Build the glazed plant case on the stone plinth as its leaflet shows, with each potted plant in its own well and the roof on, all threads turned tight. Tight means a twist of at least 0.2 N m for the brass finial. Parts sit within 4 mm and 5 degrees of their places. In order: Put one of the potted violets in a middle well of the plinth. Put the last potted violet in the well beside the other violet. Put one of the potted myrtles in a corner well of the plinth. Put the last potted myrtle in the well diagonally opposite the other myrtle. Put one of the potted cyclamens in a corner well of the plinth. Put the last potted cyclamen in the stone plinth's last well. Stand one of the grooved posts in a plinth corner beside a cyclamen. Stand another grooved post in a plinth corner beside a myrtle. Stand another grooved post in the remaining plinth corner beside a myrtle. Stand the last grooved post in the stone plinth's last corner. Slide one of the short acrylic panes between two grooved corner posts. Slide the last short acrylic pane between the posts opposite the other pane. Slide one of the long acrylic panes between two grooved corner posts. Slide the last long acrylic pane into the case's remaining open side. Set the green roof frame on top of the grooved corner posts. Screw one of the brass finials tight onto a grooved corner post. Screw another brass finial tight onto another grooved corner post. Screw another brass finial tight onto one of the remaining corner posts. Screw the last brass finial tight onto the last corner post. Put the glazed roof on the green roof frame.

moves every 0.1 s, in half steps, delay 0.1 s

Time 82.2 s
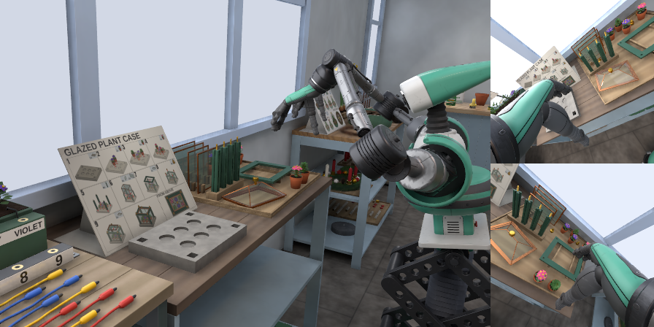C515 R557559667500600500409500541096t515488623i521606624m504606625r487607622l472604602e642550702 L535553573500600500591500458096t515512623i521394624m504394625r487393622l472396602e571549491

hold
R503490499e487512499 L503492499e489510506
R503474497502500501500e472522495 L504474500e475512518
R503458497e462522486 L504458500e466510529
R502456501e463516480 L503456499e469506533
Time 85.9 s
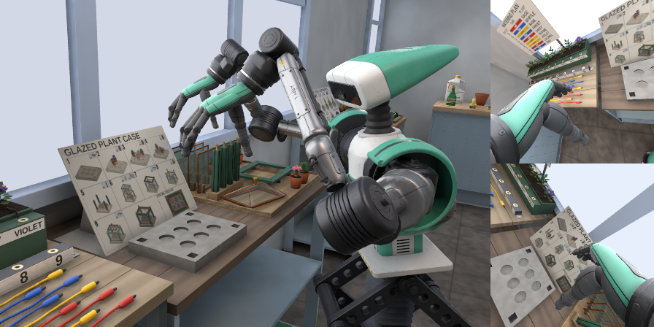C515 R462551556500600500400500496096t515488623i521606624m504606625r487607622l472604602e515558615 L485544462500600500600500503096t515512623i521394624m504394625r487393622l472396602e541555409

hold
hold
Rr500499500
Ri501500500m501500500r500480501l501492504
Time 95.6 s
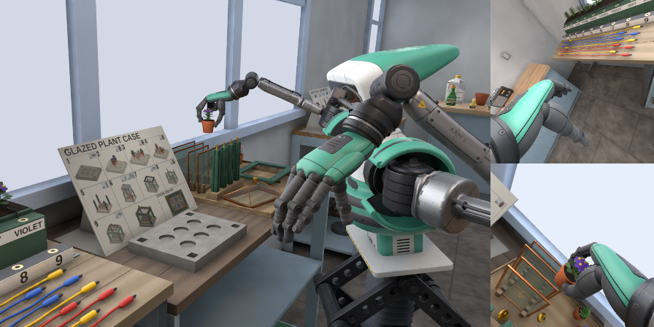C515 R462568661473596506405473516043t515517624i524575625m506576625r490543555l478542551e578557653 L524555402500600500589500545096t515512623i521394624m504394625r487393622l472396602e613557403

R495510383500474500500
R494512385500474500500
R494516385498474499500
R494522385498474499500
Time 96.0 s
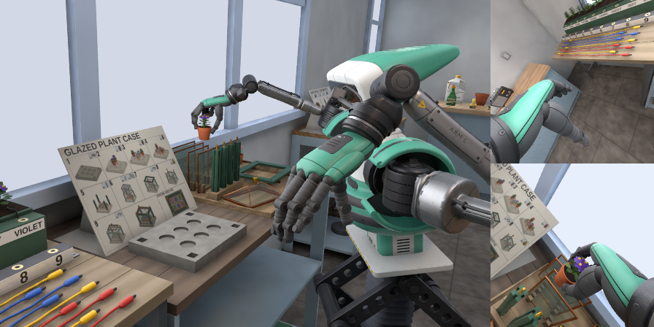C515 R461570638473596501404473499043t515517624i524575625m506576625r490543555l478542551e577557653 L524555402500600500590500545096t515512623i521394624m504394625r487393622l472396602e613557403

R493528387498476499500
R492534388500476500500
R494538389500476500500
R495544392500476500500
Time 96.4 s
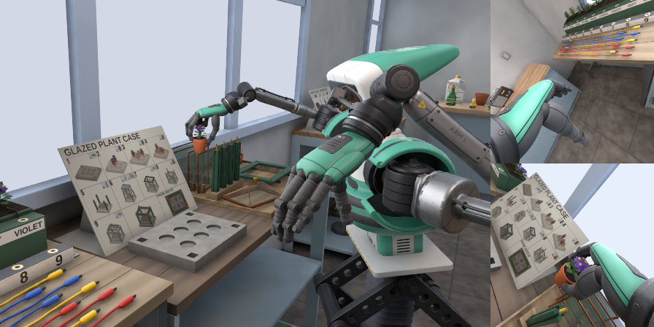C515 R460576615474596496405473483043t515517624i524575625m506576625r490543555l478542551e572559653 L524555402500600500590500545096t515512623i521394624m504394625r487393622l472396602e613557403

R494546394498476499500
R494548394498476499500
R494550394500476500500
R494550396500476500500e446522484
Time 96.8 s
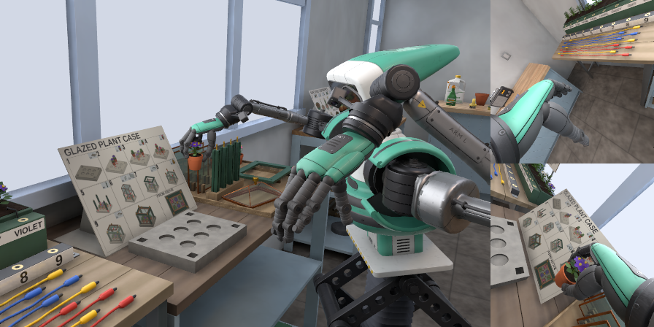C515 R459585593475596492409474468043t515517624i524575625m506576625r490543555l478542551e564563651 L524555402500600500590500545096t515512623i521394624m504394625r487393622l472396602e613557403

R494550394500476500500
R494546394499478502500
R496552394500478500500
R494550396498476499500
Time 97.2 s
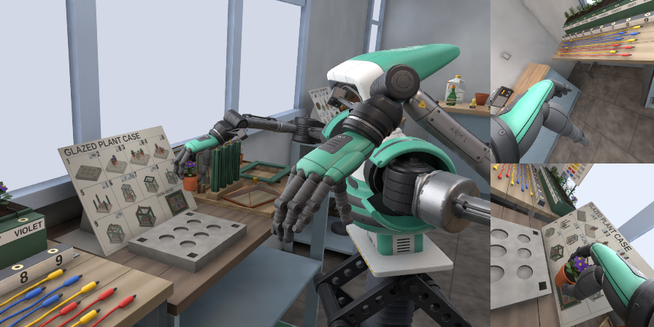C515 R458596571477596488415474454043t515517624i524575625m506576625r490543555l478542551e552568648 L524555402500600500589500545096t515512623i521394624m504394625r487393622l472396602e614556403

R494548396498476499500t502514498
R496548396499478502500e440532458
R495542407499480502500e447526461
R497536425499484502500
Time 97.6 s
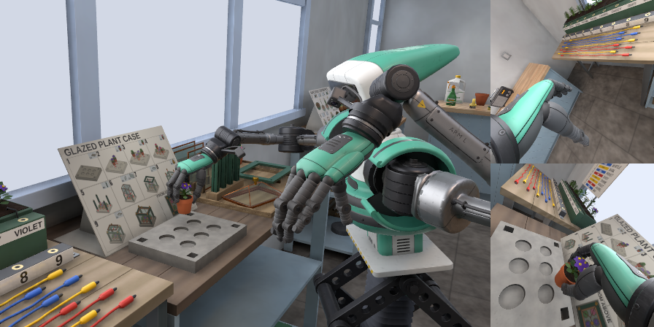C515 R457606550479596484424474441043t515517624i524575625m506576625r490543555l478542551e540576640 L524555402500600500589500545096t515512623i521394624m504394625r487393622l472396602e613557403

R498528454500490500500 L500498500
R499524476500494500500
R500514494
hold
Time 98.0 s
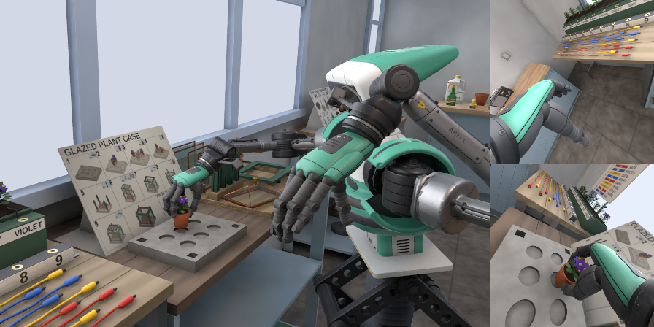C515 R456611541480597483428474435043t515517624i524575625m506576625r490543555l478542551e533580634 L524555402500600500590500545096t515512623i521394624m504394625r487393622l472396602e613557403

hold
R500498500
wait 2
R501500498
R500504494
R501508492
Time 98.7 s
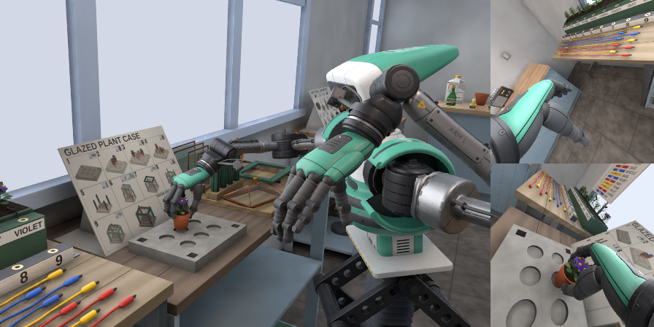C515 R456612541480596482428474436043t515517624i524575625m506576625r490543555l478542551e533580634 L524555402500600500590500545096t515512623i521394624m504394625r487393622l472396602e613557403

R500510496
R501510498
R500512500
R500510500
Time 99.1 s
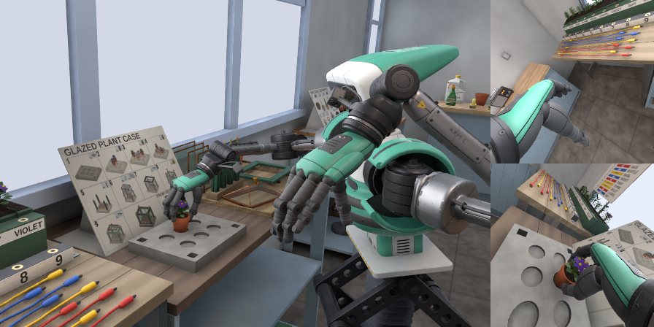C515 R456614540480596483428474435043t515517624i524575625m506576625r490543555l478542551e533581634 L524555402500600500590500545096t515512623i521394624m504394625r487393622l472396602e613557403

R500506500
hold
Rt500514498i500493499
hold
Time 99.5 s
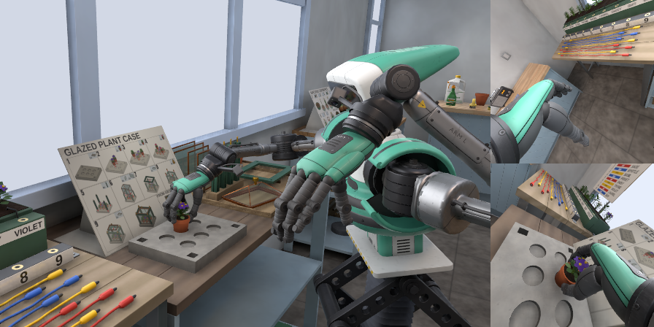C515 R456615540480596482428473436043t515517624i524575625m506576625r490543555l478542551e533582634 L524555402500600500590500545096t515512623i521394624m504394625r487393622l472396602e613557403

hold
Rt500506499i499497499m500497499
R500500500t501500500i499500500m500500501
R500498500t500499500i500501500m500501500
Rt500499500i500502500m500502500
Rt500498500i500502500m500502499
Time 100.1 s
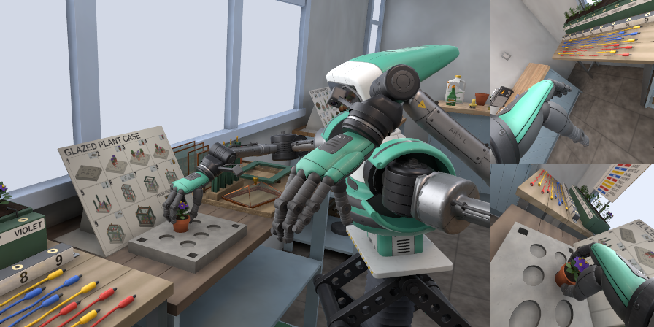C515 R456615540480596483428474436046t515516624i524576625m506577625r490543555l478542551e533582634 L524555402500600500590500545096t515512623i521394624m504394625r487393622l472396602e613557403

Rt500497500i500503500m500503500
Rt500495500i500506500m500505500r500499502l500499501
Rr500498506l501498505
Rr500498504l500499504
R500494500r500497504l501499506
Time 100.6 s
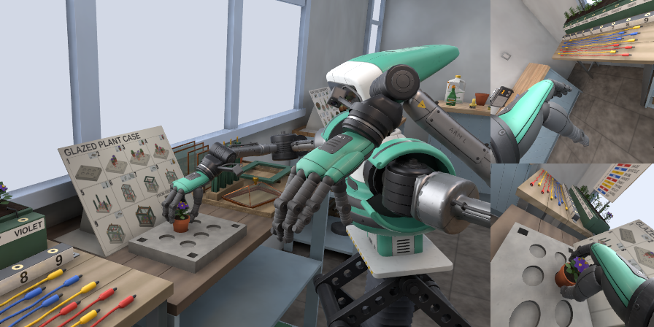C515 R456615540480596482428474436056t515511624i524582625m506583625r490542558l478540552e533581633 L524555402500600500590500545096t515512623i521394624m504394625r487393622l472396602e613557403

R500478500r500498504
R501456503l501499504
R501434507500502500500r500500502l500500502
R503424519500506500500r500500502l500500501
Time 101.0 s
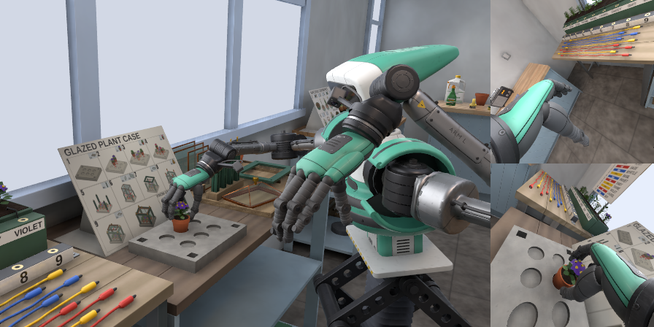C515 R456611540480596482428474436058t515510624i524583625m506583625r490539564l479539559e533580634 L524555402500600500590500545096t515512623i521394624m504394625r487393622l472396602e613557403

R507432540500512500500r500501501
R510446565498520499500r500501501
R513458588499526497500r500501501e552466546
R516460602497530497500
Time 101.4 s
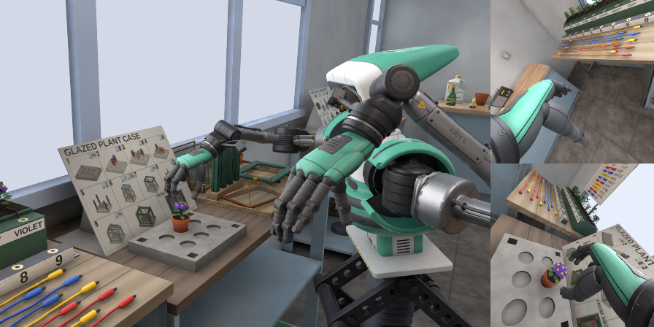C515 R457597548479596484423473442058t515510624i524583625m506583625r490540565l479539560e536575637 L523555402500600500590500545096t515512623i521394624m504394625r487393622l472396602e613557403

R517462609497532497500
R517462609497534497500
R517464609499534497500
R516462606499532497500
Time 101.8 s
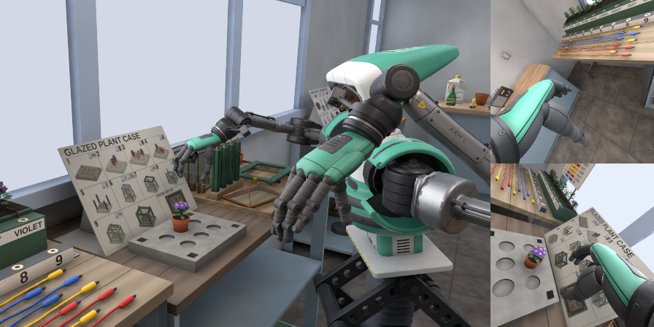C515 R461590569477596486412474460058t515510624i524583625m506583625r490540566l479539560e550568647 L524555402500600500590500545096t515512623i521394624m504394625r487393622l472396602e613557403

R516462608497532497500
R516462608497534497500
R517462609497534497500
R518462607499532497500
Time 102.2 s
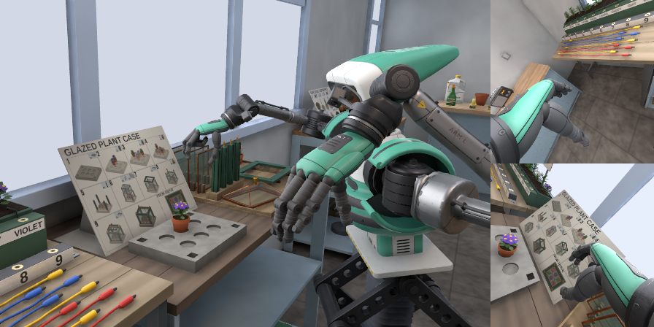C515 R464582591476597490405475482058t515510624i524583625m506583625r490540566l479539560e564562651 L524555402500600500590500545096t515512623i521394624m504394625r487393622l472396602e613557403

R517462609499532497500
R516464608497534497500
R515466610497534497500
R517470611499534497500
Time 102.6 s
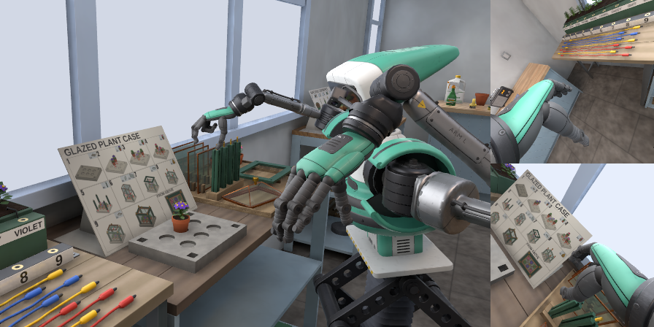C515 R467575613476597493403477505058t515510624i524583625m506583625r490540566l479539560e576558653 L524555402500600500590500545096t515512623i521394624m504394625r487393622l472396602e613557403

R518484614499534497500
R516498613497534497500e533494499
R516516613497534497500e531496498
R515526610499534497500e525496497
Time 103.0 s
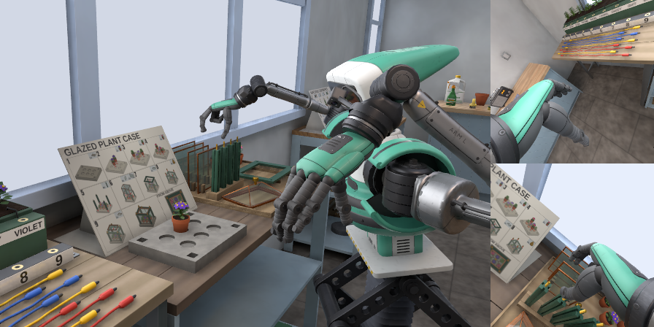C515 R470572635477597497406479528058t515510624i524583625m506583625r490540566l479539560e584555652 L524555402500600500590500545096t515512623i521394624m504394625r487393622l472396602e613557403

R517536609500534496500
R516538606499534497500
R516540606499532497500
R514542606499532497500
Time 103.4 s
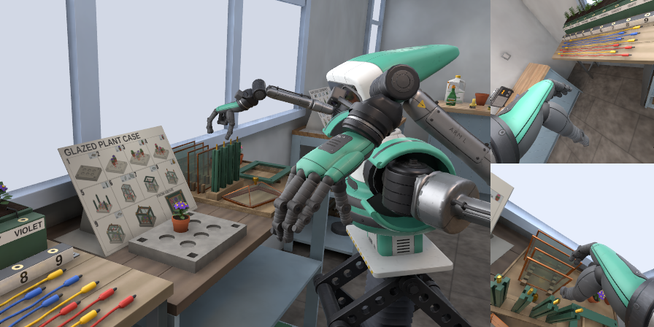C515 R474578658479598501415482549058t515510624i524583625m506583625r490540566l479539560e589554652 L524555402500600500590500545096t515512623i521394624m504394625r487393622l472396602e613557403

R514542606497532497500
R514542606498532499500
R516542606498532499500
R516542606499534497500
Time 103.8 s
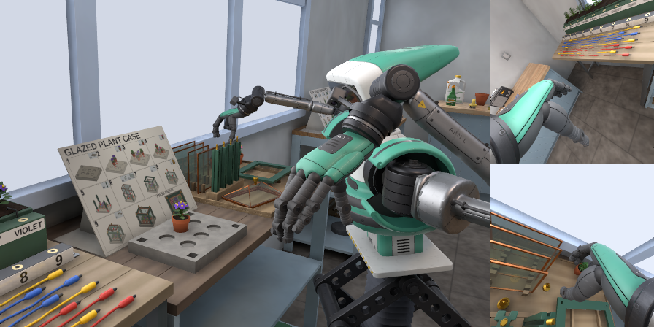C515 R477586679481598503427484567058t515510624i524583625m506583625r490540566l479539560e589553652 L524555402500600500590500545096t515512623i521394624m504394625r487393622l472396602e613557403

R514542606499534497500
R513542603499532497500
R511538593499528497500
R511532578499524497500
